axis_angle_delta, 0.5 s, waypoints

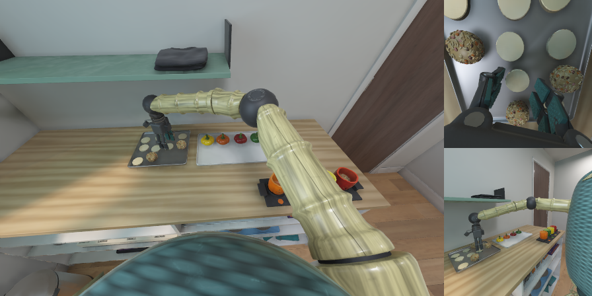R 671 433 867, 1 -1 -100, 100 -7 1, 60. Base. Head 11 45. Camera 130 15 1437, 69 13 -71, 19 -98 0

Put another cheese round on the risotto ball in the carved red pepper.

position: 0.0 0.0 -2.3; rotation: 0.19 0.97 0.14 0.5
base: 0.0 0.0 0.0
